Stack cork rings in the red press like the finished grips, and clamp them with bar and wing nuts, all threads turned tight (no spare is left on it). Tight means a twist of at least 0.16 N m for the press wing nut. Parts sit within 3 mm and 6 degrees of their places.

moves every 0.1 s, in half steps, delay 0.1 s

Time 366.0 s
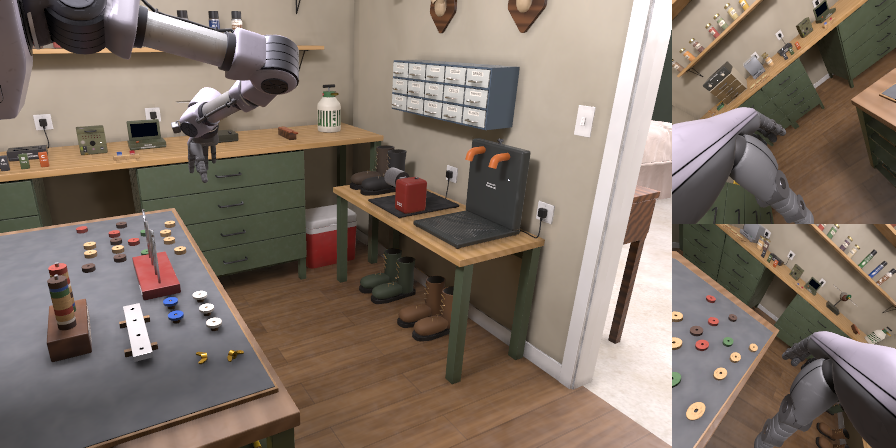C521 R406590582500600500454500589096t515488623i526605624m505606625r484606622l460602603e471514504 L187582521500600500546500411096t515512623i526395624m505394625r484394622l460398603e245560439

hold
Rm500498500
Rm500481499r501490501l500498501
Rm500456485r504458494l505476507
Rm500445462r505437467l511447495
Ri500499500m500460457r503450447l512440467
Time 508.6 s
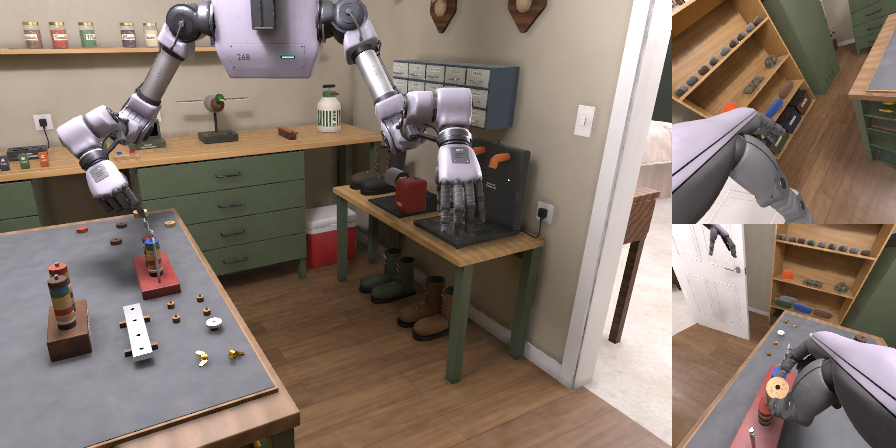C521 R382600530535591523547504412014t515525624i522566626m505544567r488541559l473539554e350564620 L554582473500600500504500600096t515512623i526395624m505394625r484394622l460398603e544560573

R509514505
R502516502
R500518500
R500522500
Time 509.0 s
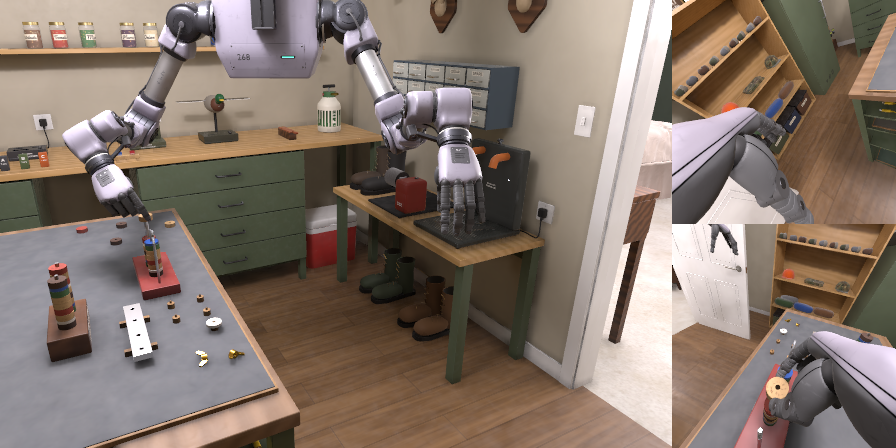C521 R383603530535591523547504412014t515525624i522566626m505544567r488541559l473539554e353565621 L554582473500600500504500600096t515512623i526395624m505394625r484394622l460398603e544560573

R500530500
R500536500
R500536500
R500532500t501505499i500495499
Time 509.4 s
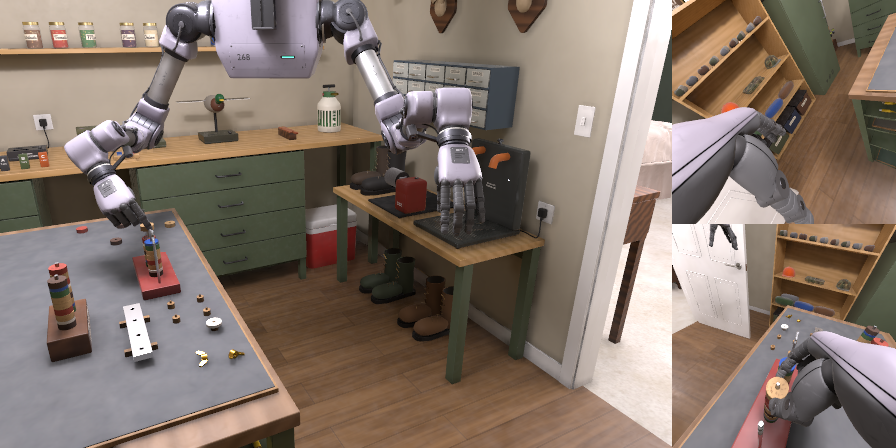C521 R383610530536591523547504412014t515525624i522566626m505544567r488541559l473539554e357568621 L554582473500600500504500600096t515512623i526395624m505394625r484394622l460398603e544560573

R500520500t500502500i500498500
R500510500t500499500i500501500
hold
Rt500499500i500501500
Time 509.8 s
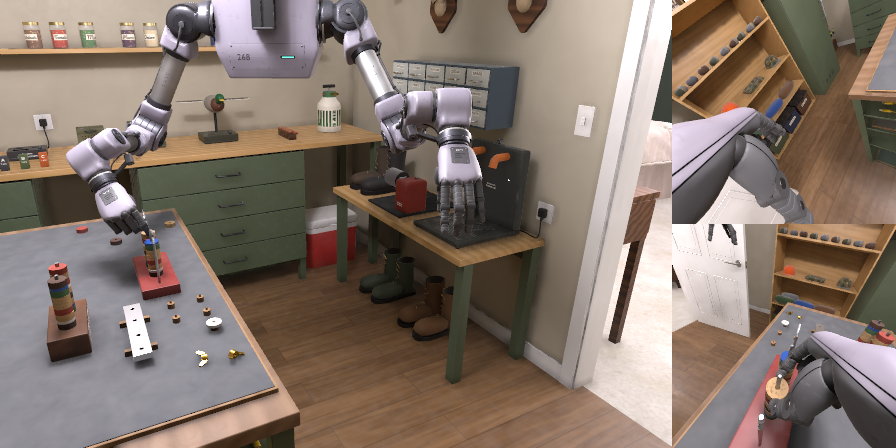C521 R383613530535591523547504412017t515524625i522567626m505544567r488541559l473539554e359569621 L554582473500600500504500600096t515512623i526395624m505394625r484394622l460398603e544560573

Rt500499500i500501500
Rt500497500i500503500
Rt500496500i500505500m500500502r500499502l500500502
Rt500497500m500499504r500499504l500499504
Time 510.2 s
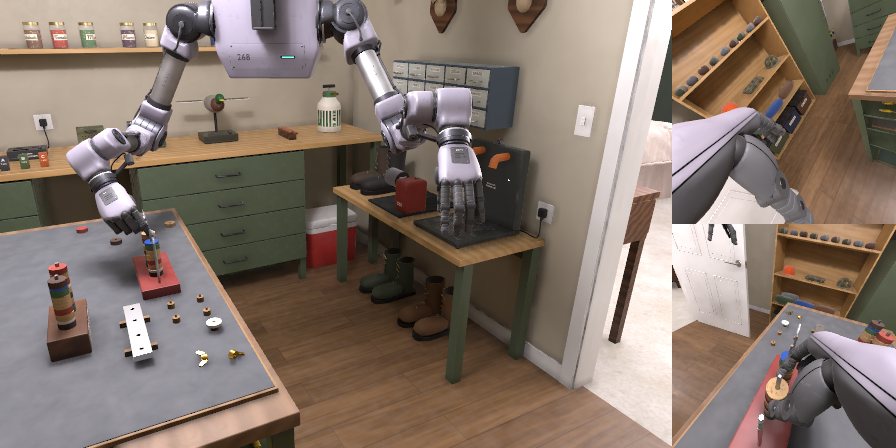C521 R383613530535591523547504412021t515522624i523570626m505544568r488541560l473539554e359569621 L554582473500600500504500600096t515512623i526395624m505394625r484394622l460398603e544560573

Rt500499500m500499505r500499505l500499504
R496496498m500500504r500500504l500499503
R481482490m500500503l500500502
R462466486500498500500
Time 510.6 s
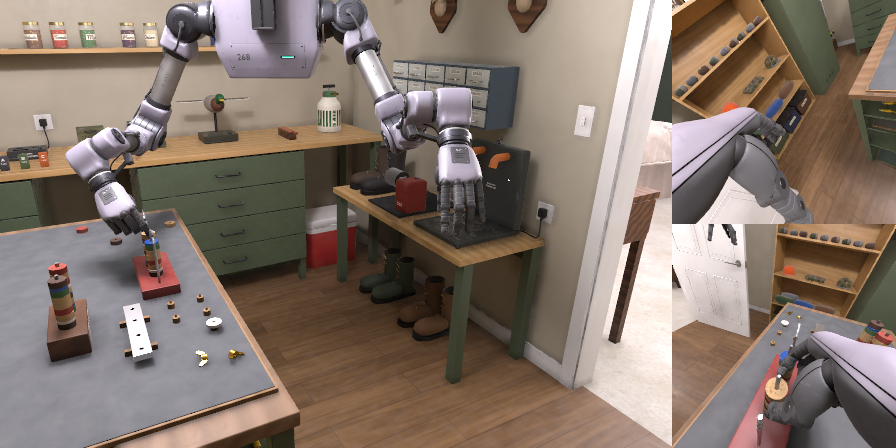C521 R382612529535591523547504412023t515520624i523573626m505544573r489540565l473538559e357567620 L554582473500600500504500600096t515512623i526395624m505394625r484394622l460398603e544560573

R442470504500492500500i500499499r500500501l500500501
R431486529502486500500
R433510555502482500500
R443530570500480500500
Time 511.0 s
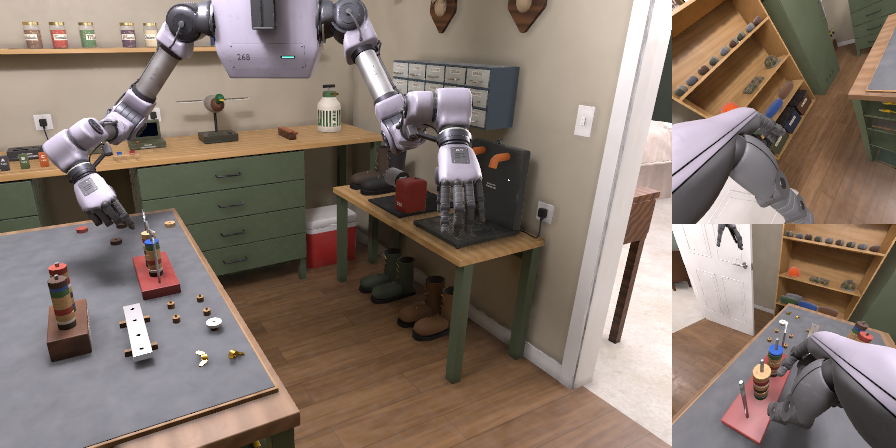C521 R368609535533591527555505417022t515520624i523572625m505543574r489540566l473538559e341556622 L554582473500600500504500600096t515512623i526395624m505394625r484394622l460398603e544560573

R448540578500480498500
R448542578500480500500
R446540578500478500500
R450540578500478500500
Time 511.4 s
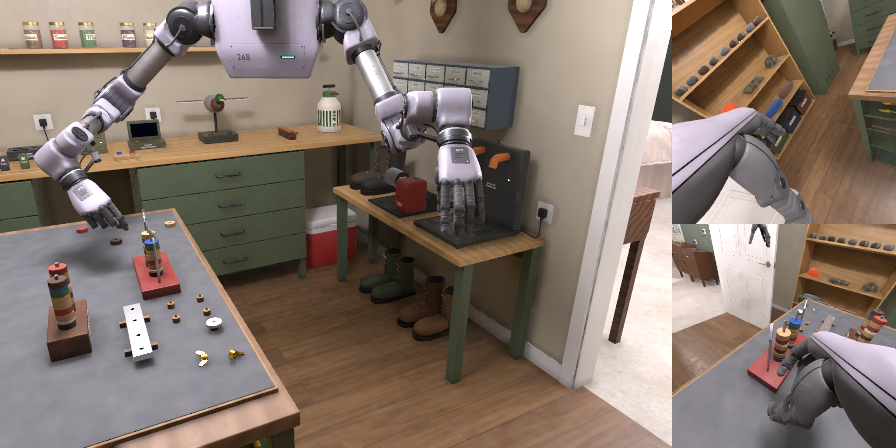C521 R356617552528591531568504427022t515520624i523572625m505543574r489540566l473538559e332546629 L554582473500600500504500600096t515512623i526395624m505394625r484394622l460398603e544560573

R450540578502478500500
R450540578502478500500
R448540578500478500500
R450538576500478500500
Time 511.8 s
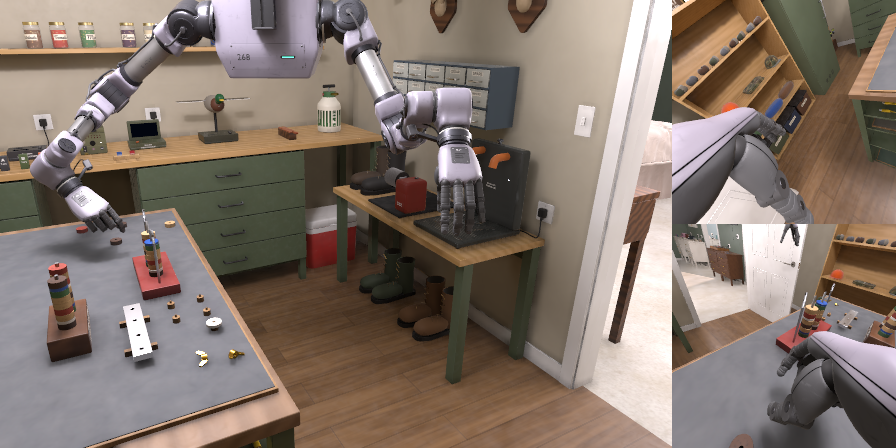C521 R345626570523590536579504439022t515520624i523572625m505543574r489540566l473538559e329542632 L554582473500600500504500600096t515512623i526395624m505394625r484394622l460398603e544560573

R458530563500482500500
R467522550500486502500
R481512528502492502500
R495508509
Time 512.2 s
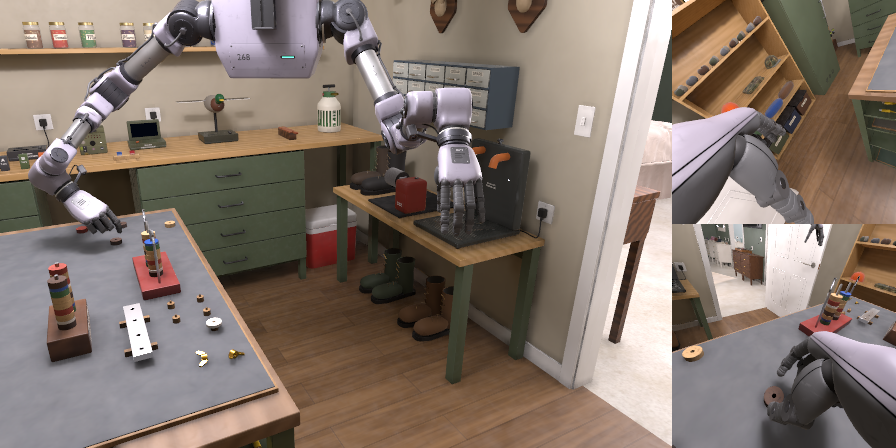C521 R337631581519590538585504447022t515520624i523572625m505543574r489540566l473538559e329541634 L554583473500600500504500600096t515512623i526395624m505394625r484394622l460398603e544560573

hold
hold
hold
R506514495
